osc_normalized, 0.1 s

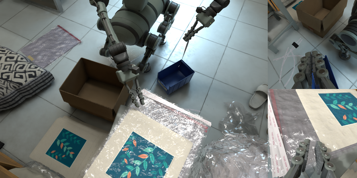R 705 332 496, 44 64 -63, 82 -57 0, 14. L 200 390 470, 57 -39 -72, -57 -82 0, 1. Camera 1043 479 1227, -46 -23 -86, -45 89 0

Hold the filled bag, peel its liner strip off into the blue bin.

[0.000, 0.000, 0.000, 0.000, 0.000, 0.000, 0.75, 0.000, 0.000, 0.000, 0.000, 0.000, 0.000, 1.00]
